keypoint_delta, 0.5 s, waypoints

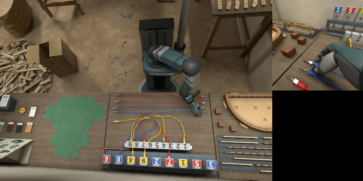R 323 1369 353, 59 81 2, 0 2 -100, 12, tips 15 28 124, 15 66 125, 7 44 74. Base. Camera 1388, -13 92 37, 99 14 0

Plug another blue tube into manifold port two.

R501510500498501488499501512t502517495i503485496m500500497 B500500500
